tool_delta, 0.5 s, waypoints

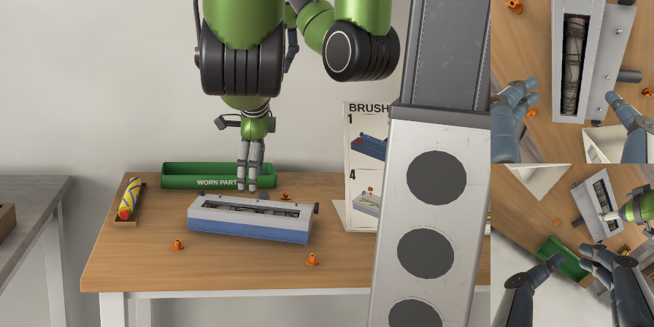R 88 134 1223, -5 100 -5, -59 -7 -81, 19, tips 0 -19 145, 12 18 147, -12 17 146. L 28 351 1054, 0 100 0, 23 0 97, 94, tips 0 56 146, 12 -55 147, -12 -55 147. Base. Camera 474, 1 29 96, 100 -3 0

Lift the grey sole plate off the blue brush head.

R500498533500500500501t500499501i500500500m500500500 L500500533t500501500i500500500m500500500 B500500500
